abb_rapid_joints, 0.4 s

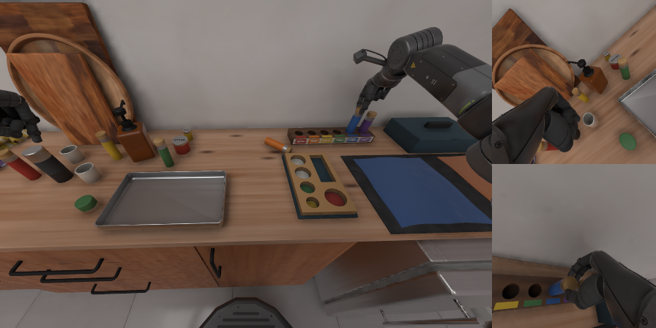R joints 113 37 -95 42 -103 70 -149, 713 -422 135, 0 0 -100, 91 -41 0, 22, tips 15 27 124, 24 64 125, 6 63 125, -10 43 56, -22 42 51. L joints 102 83 -59 96 89 -89 8, 448 478 193, -1 0 -100, -100 9 1, 0, tips 21 -44 80, 17 -48 125, 6 -44 75, -10 -40 66, -22 -39 60. Torso joints 206. Base. Head 0 37. Camera 145 1 412, 71 0 -70, 0 -100 0
T_ROB_R: MoveAbsJ [112.5,36.5,-94.6,41.8,-103.3,69.7,-149.0], vmax, fine, tool0;
T_ROB_R: g_MoveTo 21.5;
T_ROB_R: Set_thumb [15.1,27.3,124.4];
T_ROB_R: Set_index [23.8,64.4,125.3];
T_ROB_R: Set_middle [5.9,63.3,125.0];
T_ROB_R: Set_ring [-10.2,43.4,55.6];
T_ROB_R: Set_little [-22.0,41.9,50.9];
T_ROB_L: MoveAbsJ [102.0,83.1,-58.6,96.4,89.2,-89.2,8.2], vmax, fine, tool0;
T_ROB_L: g_MoveTo 0.0;
T_ROB_L: Set_thumb [21.0,-44.4,80.1];
T_ROB_L: Set_index [17.2,-47.8,124.5];
T_ROB_L: Set_middle [6.1,-43.8,74.7];
T_ROB_L: Set_ring [-10.0,-40.3,66.1];
T_ROB_L: Set_little [-22.2,-39.0,59.7];
Set_torso [206.0];
Set_base [0.0,0.0,0.0];
Set_head [0.0,37.2];

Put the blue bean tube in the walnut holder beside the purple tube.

T_ROB_R: MoveAbsJ [111.9,37.0,-94.8,42.7,-103.6,69.1,-148.3], vmax, fine, tool0;
T_ROB_R: g_MoveTo 6.7;
T_ROB_R: Set_thumb [16.2,40.7,121.1];
T_ROB_R: Set_index [22.4,55.6,122.6];
T_ROB_R: Set_middle [6.6,58.2,123.0];
T_ROB_R: Set_ring [-10.3,43.7,55.3];
T_ROB_R: Set_little [-21.6,41.9,50.9];
T_ROB_L: Set_thumb [21.0,-44.5,80.2];
T_ROB_L: Set_index [17.6,-47.5,124.2];
T_ROB_L: Set_middle [6.1,-43.7,74.6];
T_ROB_L: Set_ring [-9.6,-40.5,66.0];
T_ROB_L: Set_little [-22.7,-38.4,60.1];
Set_base [0.0,-0.1,0.0];
